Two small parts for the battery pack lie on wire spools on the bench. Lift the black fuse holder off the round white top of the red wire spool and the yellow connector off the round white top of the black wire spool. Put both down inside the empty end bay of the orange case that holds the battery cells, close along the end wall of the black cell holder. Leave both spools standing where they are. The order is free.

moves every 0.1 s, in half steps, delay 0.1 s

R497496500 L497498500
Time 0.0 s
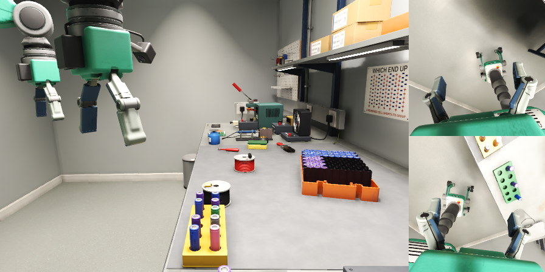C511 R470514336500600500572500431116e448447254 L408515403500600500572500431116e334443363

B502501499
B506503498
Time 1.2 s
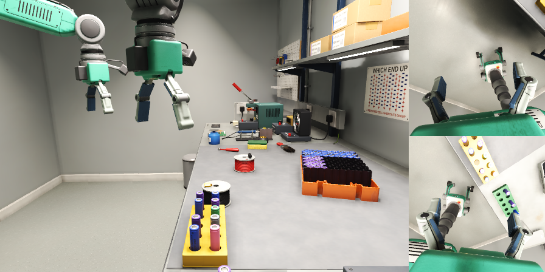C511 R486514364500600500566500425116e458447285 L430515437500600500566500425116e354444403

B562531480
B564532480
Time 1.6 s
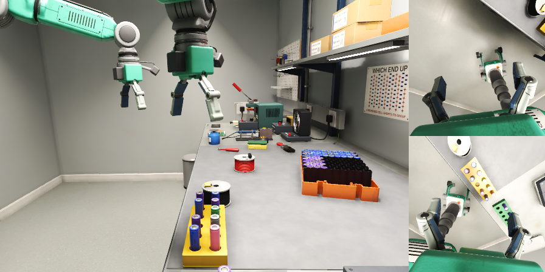C511 R500514384500600500561500421116e468447307 L449515460500600500562500421116e370443431

B566533479
B566533479
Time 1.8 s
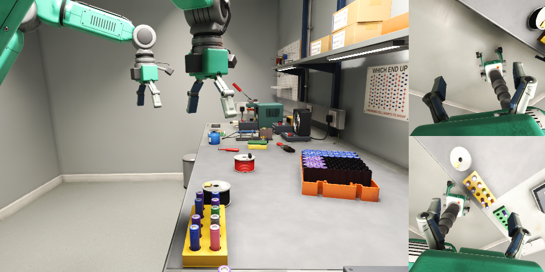C511 R508514394500600500559500419116e473447318 L459515472500600500559500419116e379443445

B564533479
B563532480
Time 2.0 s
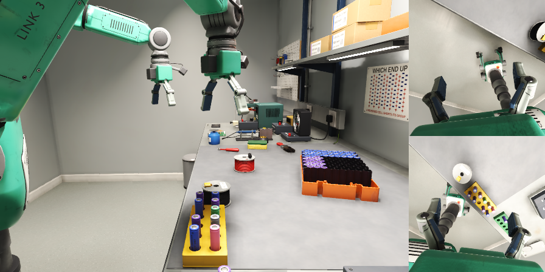C511 R516514404500600500556500417116e478447328 L469515483500600500556500417116e389443458

B561531481
B557529482
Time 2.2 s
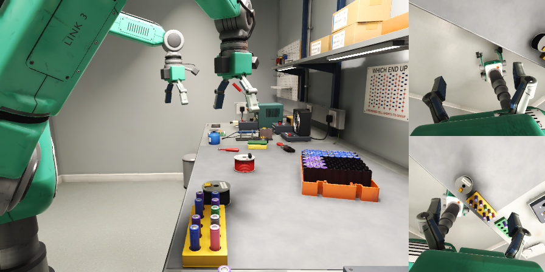C511 R524514413500600500554500416116e484447339 L479515494500600500554500416116e398443471

B553527483
B549525484
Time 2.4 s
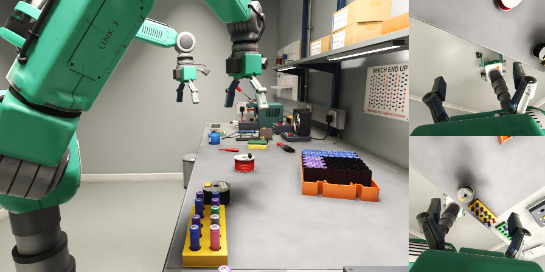C511 R532514423500600500551500414116e489447347 L490515505500600500551500414116e406443482

B545523485
B540520487
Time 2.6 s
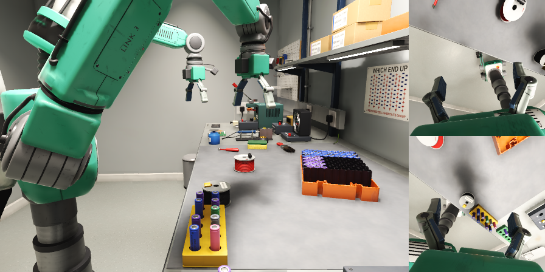C511 R536514427500600500550500413116e493447355 L496515510500600500550500413116e414443491

B535518489
B528515491
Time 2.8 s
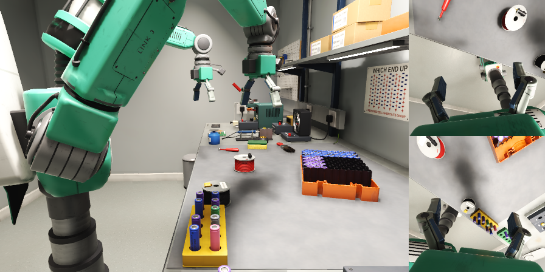C511 R543514433500600500548500412116e497447360 L504515517500600500548500412116e420443498

B522512493
B516508495
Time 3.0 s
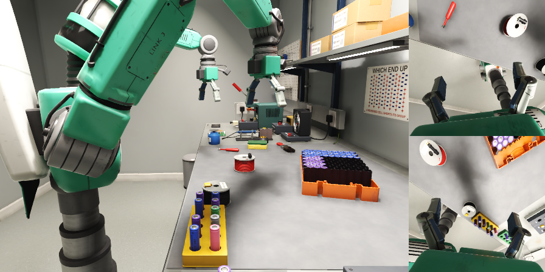C511 R545514436500600500547500412116e499447364 L506515519500600500548500412116e424443503

B509505497
hold
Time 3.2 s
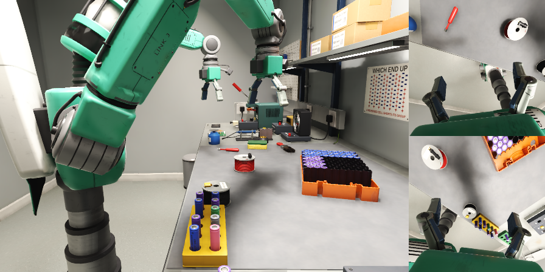C511 R546514437500600500547500412116e500447366 L508515521500600500547500412116e426443505

hold
hold
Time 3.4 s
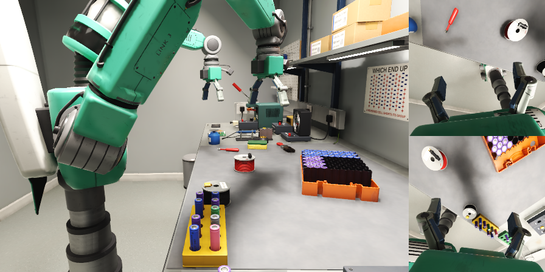C511 R546514437500600500547500412116e500447366 L508515521500600500547500412116e426443505

hold
hold
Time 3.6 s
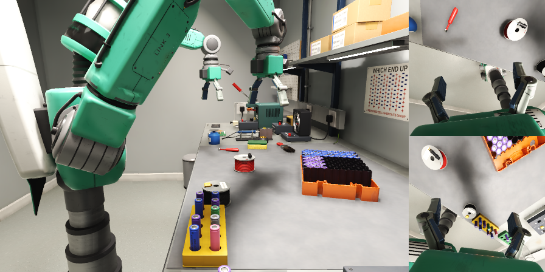C511 R546514436500600500547500412116e500447366 L508514520500600500547500412116e426443505

hold
hold
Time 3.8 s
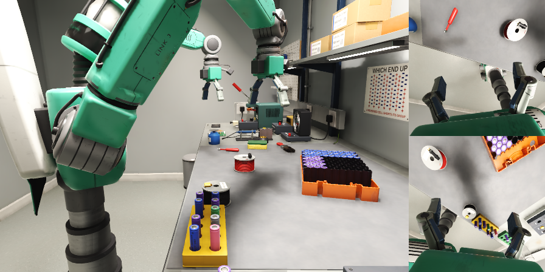C511 R546514437500600500547500412116e500447366 L508515520500600500547500412116e426443505

R496504513500504500486
R494514527500510500472
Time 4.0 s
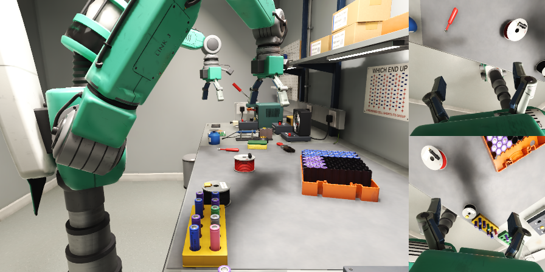C511 R546515438500600500545500411116e501447367 L508514520500600500547500412116e426443505

R491528547500516500500
R490536563500520500460
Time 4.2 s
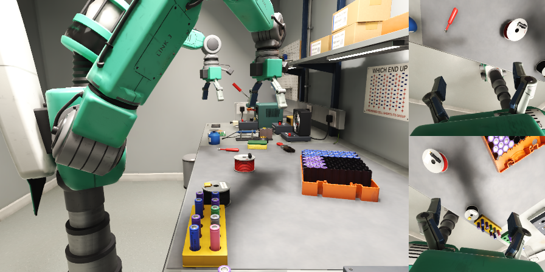C511 R546518442500600500541500409116e501447371 L508515520500600500547500412116e426443505

R488548577500526500460
R488556585501530499460
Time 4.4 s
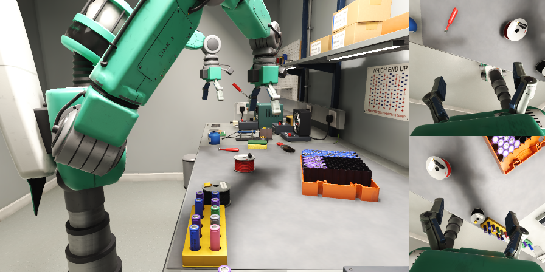C511 R545524452499600500530500405076e501449379 L508515520500600500547500412116e426443505

R488562588500530497474
R488562588500530500500e512542592
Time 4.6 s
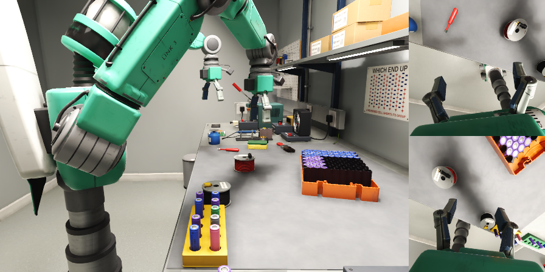C511 R544531461500600499519499402076e501451389 L508515520500600500547500412116e426443505

R488564588500530500500e512548589
R489566584501530499500e508552588
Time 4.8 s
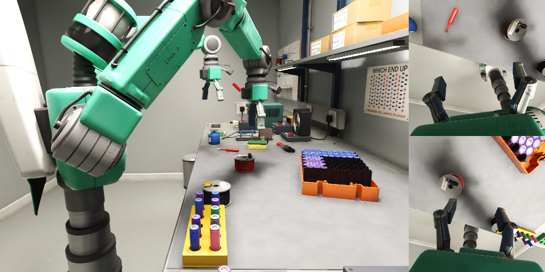C511 R543538471499600499508499400061e502456398 L508515521500600500547500412116e426443505

R489568578501528499500
R491568571501526499500
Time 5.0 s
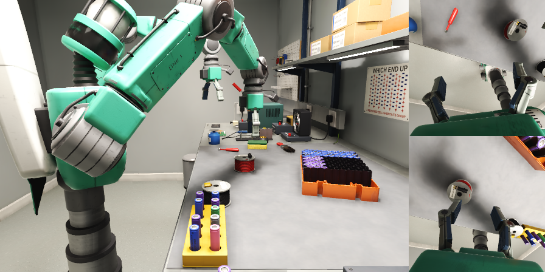C511 R542544477500600499500499400061e502461407 L508515521500600500547500412116e426443505

R493562554501520499500
R495556534501512499500
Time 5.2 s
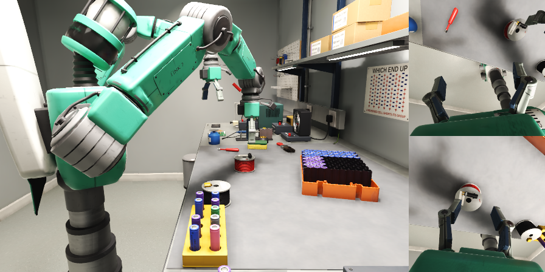C511 R541553484500600499491499400061e502467414 L508515521500600500547500412116e426443505

R498542517501506499500
R497528506
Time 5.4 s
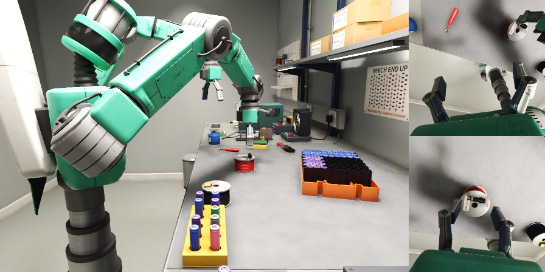C511 R541557486500600499490499401061e503470417 L508515521500600500547500412116e426443505

R499510499
hold
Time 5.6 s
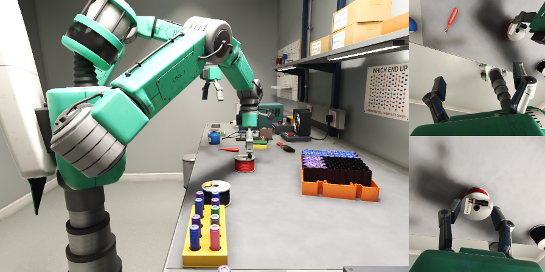C511 R541559486500600499490499401061e503471418 L508515521500600500547500412116e426443505

hold
hold
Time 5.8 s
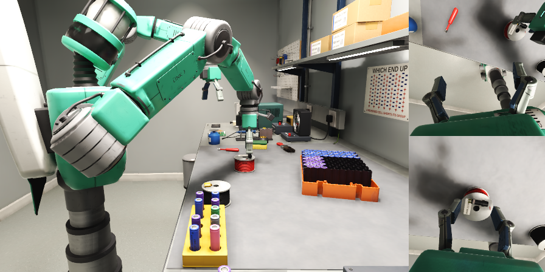C511 R541558486500600499490499401061e503470418 L508515521500600500547500412116e426443505

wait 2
R498496496
R498494496
hold
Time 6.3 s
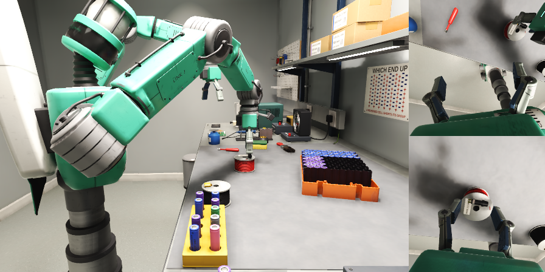C511 R541558486500600499490499401061e503470417 L508515521500600500547500412116e426443505

hold
hold
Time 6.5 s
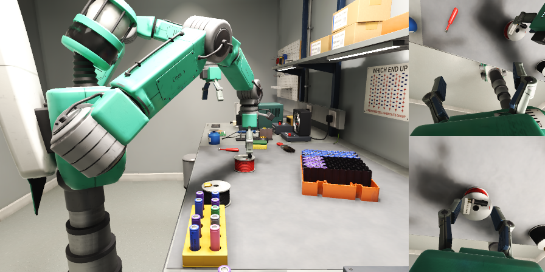C511 R541558486500600499490499401061e503470417 L508515521500600500547500412116e426443505

R501506496
R504516496501498501500
R504522496
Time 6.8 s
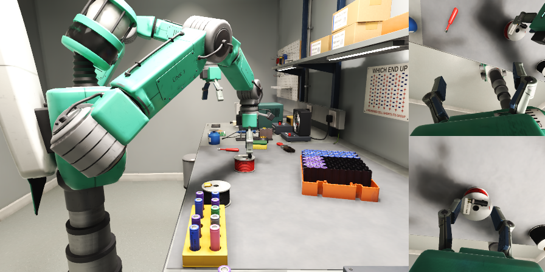C511 R541559486500600499490499401061e504471417 L508515521500600500547500412116e426443505

R501522496
R497516497
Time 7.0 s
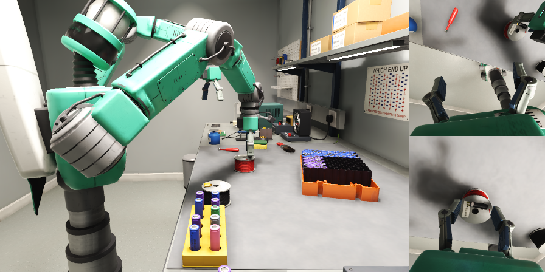C511 R542563485499600500490500400061e504472418 L508515521500600500547500412116e426443505

R497510497
hold
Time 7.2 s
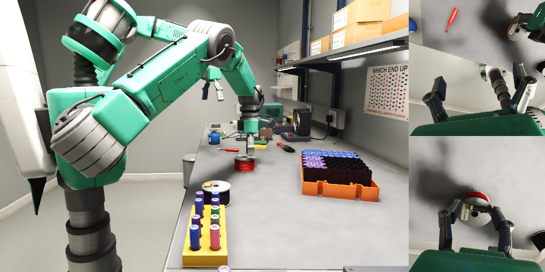C511 R542564485499600500490500400061e505473418 L508515521500600500547500412116e426443505

hold
R499496499501500499479
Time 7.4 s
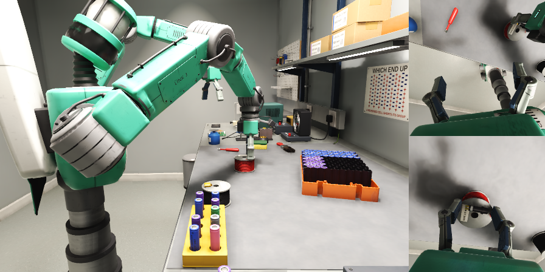C511 R542564485500600500490500400061e505473418 L508515521500600500547500412116e426443505

hold
R499496499500500500500
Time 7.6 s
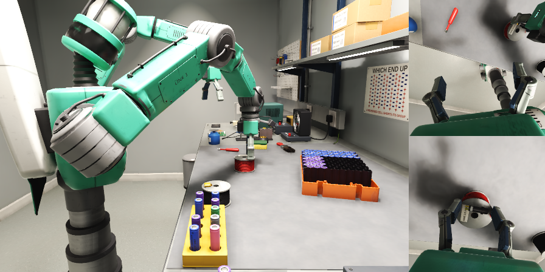C511 R542564485500600500490500400061e504473418 L508515521500600500547500412116e426443505

hold
hold
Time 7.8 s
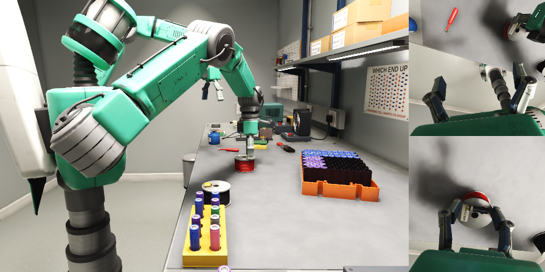C511 R542564485500600500490500400050e505473418 L508515521500600500547500412116e426443505

hold
hold
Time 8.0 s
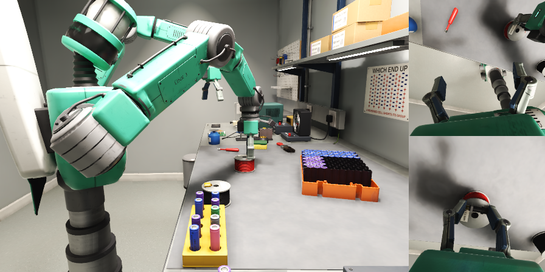C511 R542564485500600500490500400043e505473418 L508515521500600500547500412116e426443505

hold
R497486497500500500496
R498470496
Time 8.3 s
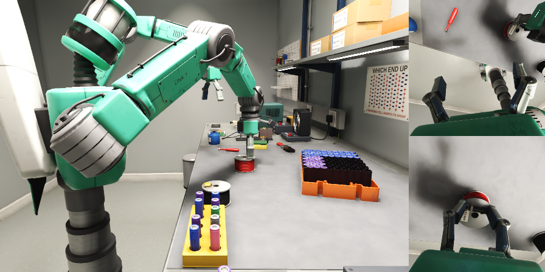C511 R542564485500600500490500400043e504472418 L508515521500600500547500412116e426443505

R504452490500496500500
R512440481500490500500e509486476
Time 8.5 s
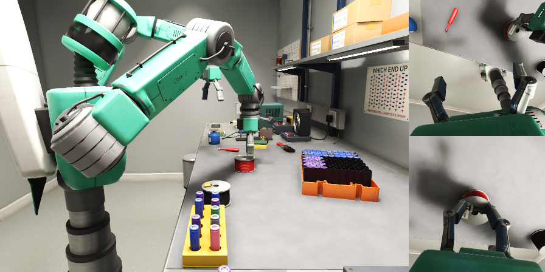C511 R542559485500600500492500400043e504470417 L508515521500600500547500412116e426443505

R527442465500480500500
R540454449500472500500
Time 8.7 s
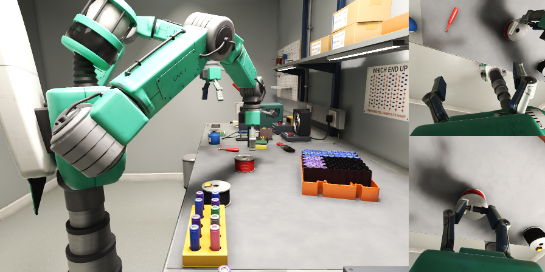C511 R546552481500600500501500400043e505468412 L508515521500600500547500412116e426443505

R547470442500466500500
R545480444500464500500
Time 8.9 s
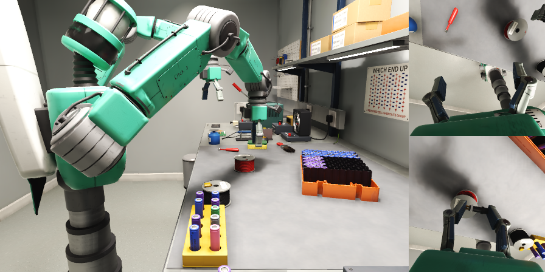C511 R551549474500600500514500401043e508466407 L508515521500600500547500412116e426443505

R542490447500462500500
R540494449500462500500
